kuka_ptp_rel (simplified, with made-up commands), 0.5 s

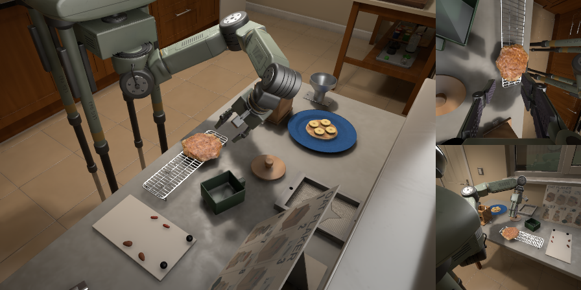R joints -59 113 85 93 42 115 38, 606 57 127, -53 -8 -84, -83 -14 54, 50. Torso joints 591. Base. Camera 1089 -464 711, -53 52 -67, 69 72 1

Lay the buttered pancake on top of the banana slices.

PTP_REL {A1 2.09, A2 -1.10, A3 1.09, A4 2.16, A5 -1.00, A6 -2.08, A7 -3.06}
